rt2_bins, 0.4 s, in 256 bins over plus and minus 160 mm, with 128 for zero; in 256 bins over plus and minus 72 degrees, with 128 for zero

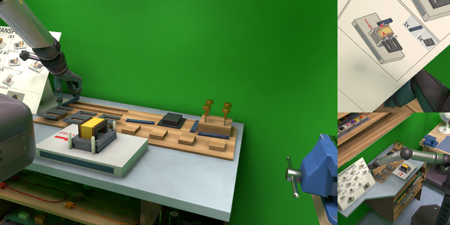R 698 315 27, 0 0 -100, 99 14 0, 95, tips 12 2 126, 22 116 120, 4 108 125, -10 40 66, -21 39 59. Base. Camera -103 -341 361, 89 29 -34, 33 -94 6

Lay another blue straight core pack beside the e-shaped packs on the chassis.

0 105 109 167 125 128 128 43 128 128 128 128 128 128 128 128 128 128 128 128 128 128 128 128 128 128
